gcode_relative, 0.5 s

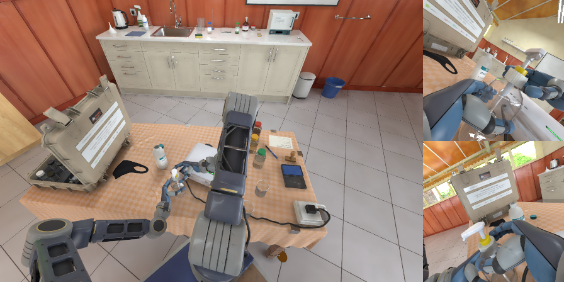R 560 -204 147, -4 94 -33, 100 4 0, 47, tips 12 9 104, 20 69 105, 6 69 105, -8 34 55. L 563 -204 81, 7 -99 -10, -100 -7 -1, 58, tips 14 -2 104, 18 -73 105, 3 -73 105, -10 -75 102. Camera 124 -52 830, 54 -44 -72, -63 -77 0

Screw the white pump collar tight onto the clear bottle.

T1 G91 G1 X-4.9 Y5.2 Z0.1 A-1.8 B0.0 C41.3 S47.4
T2 G91 G1 X-0.1 Y-0.1 Z0.0 A0.0 B0.0 C0.0 S43.5
